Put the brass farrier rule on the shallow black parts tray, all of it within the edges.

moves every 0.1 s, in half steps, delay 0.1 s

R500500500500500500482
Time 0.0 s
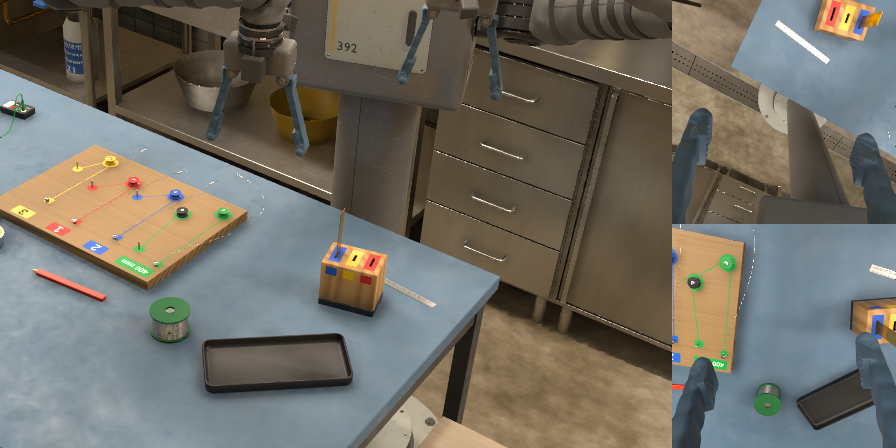C534 R482689586500600500598500478124e406640617 L553664593500600500402500521124e633619580

R504502498504508498500
R511508495512522497464
R516512492517536494500
R519514489519542493480
R519512489520544491500
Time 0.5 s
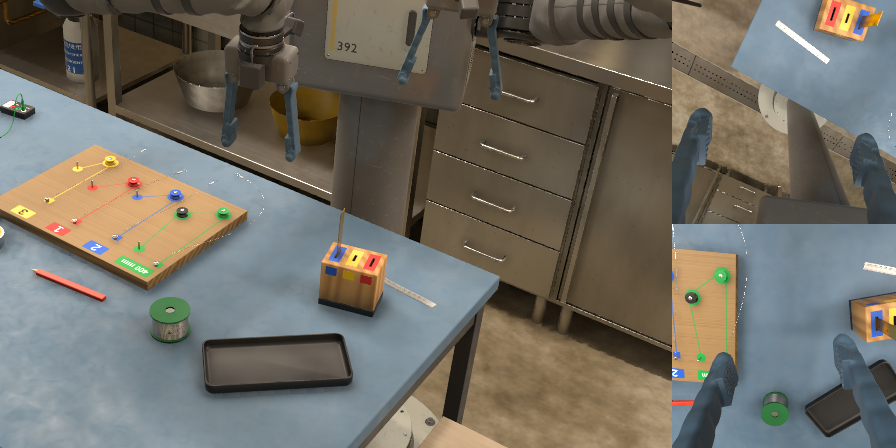C534 R484690585503600506594500466083e407642616 L553664593500600500402500521124e633619580

R522512490520544491483
R521512488519544489500
R522512490518544487500
R521512488517544485500
R521510488515544486500
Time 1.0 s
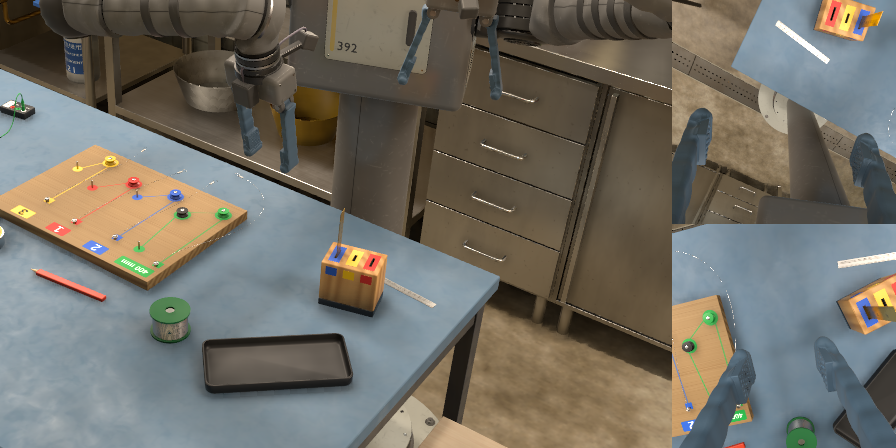C534 R488693583514597518578500438055e409649613 L553664593500600500402500521124e633619580

R521510488515544484500e497556504
R521512488515544484500
R520512486514544482500
R520512486513544481500
R522510485510544480500
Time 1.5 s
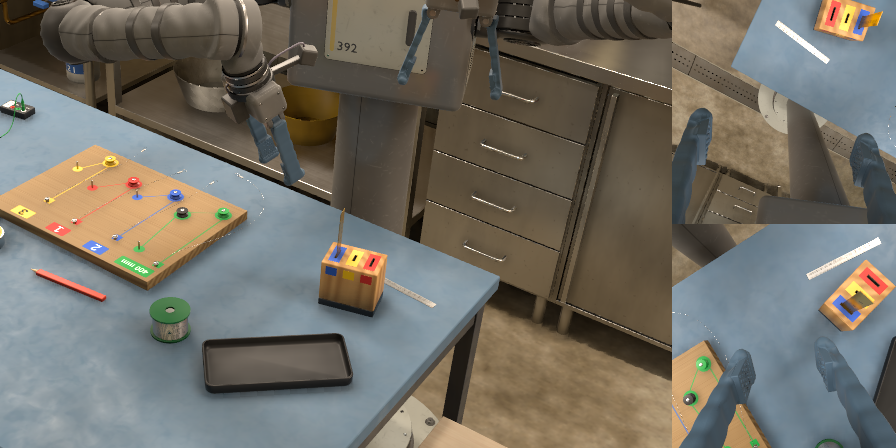C534 R493695580531593521555500416055e409660614 L553664593500600500402500521124e633619580

R522512485510544480500
R522512485508544479500
R522512485508544479500
R524512486505544478500
R524512484505544478500
